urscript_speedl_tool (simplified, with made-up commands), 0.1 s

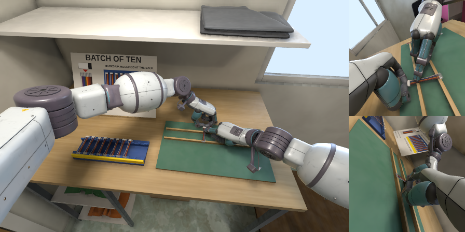R 216 613 461, 3 89 46, -77 -27 57, 0, tips 44 96 117, 41 136 150, 8 49 80. L 146 624 535, 7 99 -13, -100 6 -7, 0, tips 23 -50 132, 28 -65 135, 9 -55 80. Base. Head 0 46. Camera 632, 0 71 70, 100 0 0

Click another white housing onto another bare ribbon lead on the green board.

right: speedl(in_tool([0.000, 0.000, 0.000, 0.00, 0.00, 0.00]), a=5)
right: rq_move(255)
right: set_thumb([0.000, 0.000, 0.000])
right: set_index([0.000, 0.000, 0.000])
right: set_middle([0.000, 0.000, 0.000])
left: speedl(in_tool([0.010, 0.000, 0.002, 0.00, 0.00, 0.00]), a=5)
left: rq_move(255)
left: set_thumb([0.000, 0.000, 0.000])
left: set_index([0.000, 0.000, 0.000])
left: set_middle([0.000, 0.000, 0.000])
set_base([0.000, 0.000, 0.00])
set_head([0.00, 0.00])
